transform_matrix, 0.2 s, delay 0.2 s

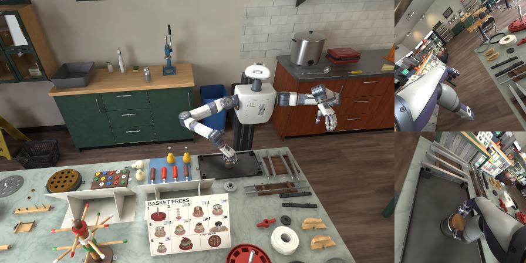R 449 -271 65, -1 1 -100, 51 86 0, 36, tips 16 22 124, 24 72 125, 6 73 125, -10 43 56, -22 41 51. L 500 300 351, 26 2 -97, -96 -8 -26, 96, tips 15 12 123, 21 -106 124, 4 -106 125, -13 -107 122, -28 -104 102. Base. Camera 1623 -580 1274, -78 6 -62, 10 99 -3
right matrix: -0.862 0.506 -0.007 0.449 0.506 0.862 0.007 -0.271 0.010 0.003 -1.000 0.065; gripper: 0.036; thumb: 0.016 0.022 0.124; index: 0.024 0.072 0.125; middle: 0.006 0.073 0.125; ring: -0.010 0.043 0.056; little: -0.022 0.041 0.051
left matrix: 0.085 -0.962 0.259 0.500 -0.996 -0.082 0.023 0.300 -0.001 -0.260 -0.965 0.351; gripper: 0.096; thumb: 0.015 0.012 0.123; index: 0.021 -0.106 0.124; middle: 0.004 -0.106 0.125; ring: -0.013 -0.107 0.122; little: -0.028 -0.104 0.102
base: 0.000 0.000 0.000

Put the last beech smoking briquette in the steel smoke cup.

right matrix: -0.862 0.506 -0.006 0.449 0.506 0.862 0.007 -0.271 0.009 0.003 -1.000 0.066; gripper: 0.038; thumb: 0.016 0.019 0.124; index: 0.024 0.074 0.125; middle: 0.006 0.075 0.125; little: -0.021 0.041 0.051
left matrix: 0.085 -0.962 0.259 0.500 -0.996 -0.082 0.023 0.300 -0.001 -0.261 -0.965 0.351
